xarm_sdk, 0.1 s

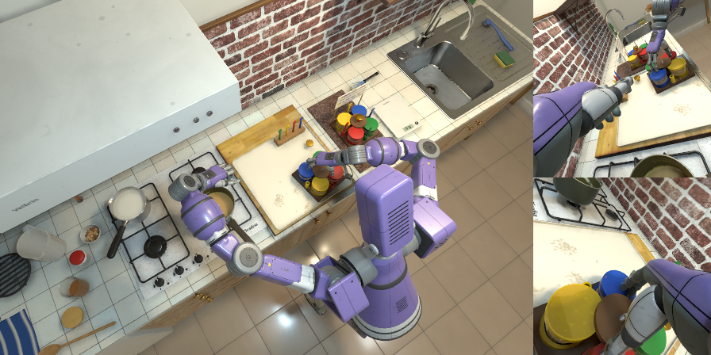R 470 -88 117, 2 0 -100, 79 61 2, 90, tips 15 -6 125, 24 100 126, 6 99 125, -10 40 66. L 558 333 299, 0 -10 -100, -31 95 -9, 0, tips 65 -95 80, 23 -80 105, 5 -84 111, -13 -79 106. Base. Camera 96 435 1411, 33 -21 -92, -53 -85 1
right.set_servo_cartesian([470.0, -88.1, 117.2, 179.0, 0.7, 127.9])
right.set_gripper_position(795)
right.move_thumb(14.9, -5.6, 124.8)
right.move_index(23.8, 99.7, 125.6)
right.move_middle(6.5, 98.8, 125.4)
right.move_ring(-9.7, 39.9, 66.0)
left.set_servo_cartesian([557.9, 332.8, 299.3, -174.7, -1.6, -161.8])
left.set_gripper_position(0)
left.move_thumb(64.9, -95.2, 80.0)
left.move_index(22.8, -80.1, 104.7)
left.move_middle(4.9, -84.0, 110.8)
left.move_ring(-13.3, -78.5, 105.7)
base.move(0.0, 0.0, 0.0)

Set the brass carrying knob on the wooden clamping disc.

right.set_servo_cartesian([470.1, -88.2, 116.8, 179.1, 0.7, 127.9])
right.set_gripper_position(796)
right.move_index(23.5, 99.9, 125.5)
right.move_middle(6.4, 99.0, 125.4)
right.move_ring(-9.8, 39.9, 66.1)
left.set_servo_cartesian([557.7, 332.9, 299.3, -174.7, -1.6, -161.8])
left.move_thumb(64.9, -95.2, 79.9)
left.move_index(22.6, -80.6, 105.1)
left.move_middle(4.9, -84.6, 111.1)
left.move_ring(-13.6, -78.2, 106.2)
